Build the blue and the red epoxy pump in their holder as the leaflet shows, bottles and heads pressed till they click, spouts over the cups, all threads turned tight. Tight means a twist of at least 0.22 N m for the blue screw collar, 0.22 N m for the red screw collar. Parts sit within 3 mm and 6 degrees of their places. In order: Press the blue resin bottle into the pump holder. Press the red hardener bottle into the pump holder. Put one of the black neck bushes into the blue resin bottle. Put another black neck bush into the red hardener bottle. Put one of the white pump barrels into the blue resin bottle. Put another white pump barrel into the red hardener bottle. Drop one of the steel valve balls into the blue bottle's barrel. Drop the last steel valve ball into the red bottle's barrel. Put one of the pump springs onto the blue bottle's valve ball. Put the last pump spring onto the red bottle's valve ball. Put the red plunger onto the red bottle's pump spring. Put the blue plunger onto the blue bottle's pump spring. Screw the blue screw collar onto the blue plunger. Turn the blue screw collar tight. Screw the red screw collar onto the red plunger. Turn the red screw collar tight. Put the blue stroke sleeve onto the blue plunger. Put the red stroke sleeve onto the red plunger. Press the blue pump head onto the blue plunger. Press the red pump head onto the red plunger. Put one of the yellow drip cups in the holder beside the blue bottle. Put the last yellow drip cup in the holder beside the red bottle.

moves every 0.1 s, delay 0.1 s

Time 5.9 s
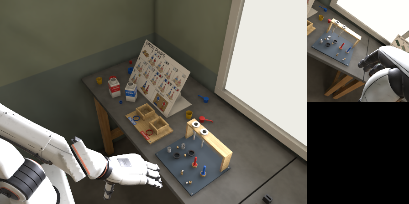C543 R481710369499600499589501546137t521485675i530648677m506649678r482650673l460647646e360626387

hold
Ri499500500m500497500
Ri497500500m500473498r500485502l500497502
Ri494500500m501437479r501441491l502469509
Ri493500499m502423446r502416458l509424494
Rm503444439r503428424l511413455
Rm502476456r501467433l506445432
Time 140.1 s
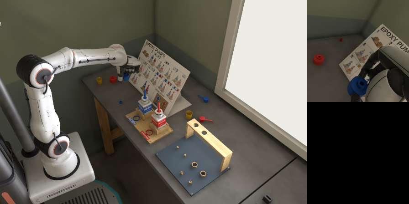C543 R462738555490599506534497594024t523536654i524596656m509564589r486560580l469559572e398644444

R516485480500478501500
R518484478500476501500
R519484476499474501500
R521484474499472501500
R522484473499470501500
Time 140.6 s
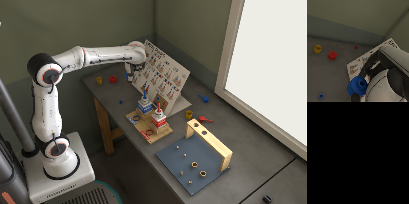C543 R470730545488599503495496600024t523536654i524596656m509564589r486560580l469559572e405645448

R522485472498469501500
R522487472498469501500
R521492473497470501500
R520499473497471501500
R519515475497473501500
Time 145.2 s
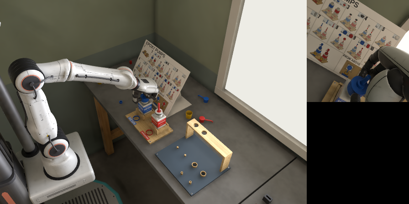C543 R489750522497599513584496554024t524536654i524596656m509564589r486560580l469559572e391643436

R499500498500511500500
R498500498499512500500
R498500498499512500500
R499500499499513500500
R499500498500515500500
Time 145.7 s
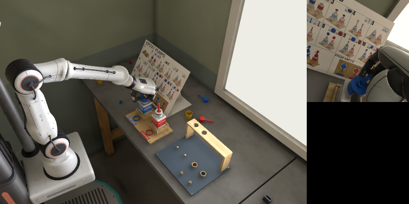C543 R489750522500599513594495535023t524536654i524596656m509564589r486560580l469559572e390643435

R498501498500518500500
R498501498499522500500
R498500499499529500500
R498500499499536500500
R498501499499540500500
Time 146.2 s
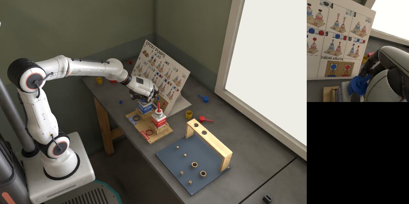C543 R489750522505599513600495499023t524536654i524596656m509564589r486560580l469559572e392643438

R498501499500542500500
R498500500500544501500
R498500500499545502500
R498501500499546502500
R499501500499547502500
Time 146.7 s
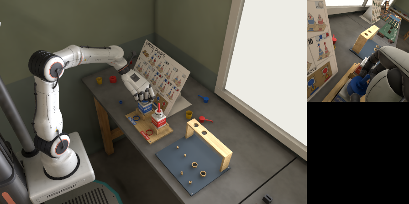C543 R489749522514599505561495421024t524535654i524596656m509564589r486560580l469559572e407649463

R499501501500548502500
R499501501500548502500
R499501501500548502500
R500501501501548502500
R500501500501548501500
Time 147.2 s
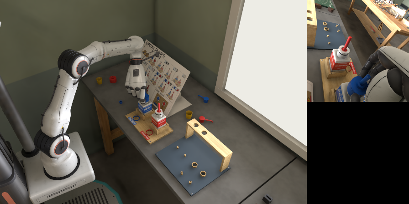C543 R489749522513599491475495403024t523535654i524596656m509564589r486560580l469559572e426665481

R500501500501548501500
R501501500502548502500
R501500500502546502500
R501500500502542501500
R501500500502537501500
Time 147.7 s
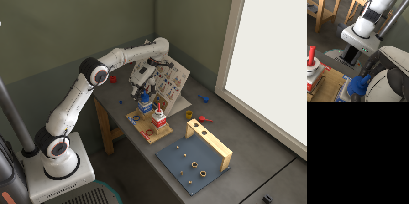C543 R489750522502599485409495459024t523535654i524596656m509564589r486560580l469559572e441674480

R501499499503529501500
R501499499503521500500
R500499499502512500500
hold
hold
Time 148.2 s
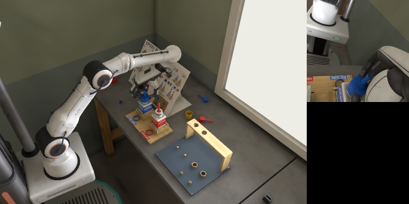C543 R489750522496599485400496499024t523535654i524596656m509564589r486560580l469559572e443672475

R500500499t501507498i501493499
Rt500502499i500498499
Rt500499500i500501500
Rt500499500
Rt500498500i500501500
Rt500497500i500502500
Rt498496503i499503501
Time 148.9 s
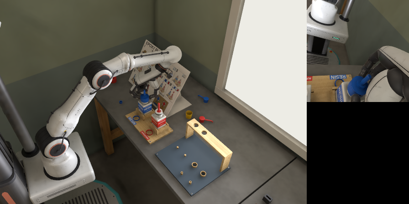C543 R489750522496599487400496498027t523533654i524598656m509564589r486560580l469559572e443672475

Rt499498502i499503501
Ri499502502m500499502r500499501l500499501
Rt501500500m500499508r500500505l501498505
R499499499500498500500i500501501m500497511r500498505l501498504
R499499499500490500500t501501500m500498511r500498510l501498508
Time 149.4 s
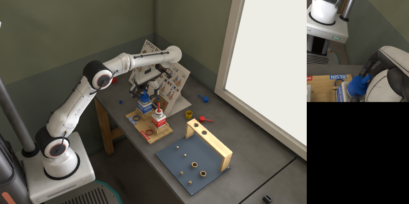C543 R489750522496599487400496498031t522530656i523602658m509563594r486560583l469558575e443672475

R499499499500480499500m500500508l500499505
R499499499500471499500m500501505r500499506l500500504
R498499499500465499500r500500503l501500502
R498500499499458499500m500500502r500500503l501500502
R497500498499453499500l501500502
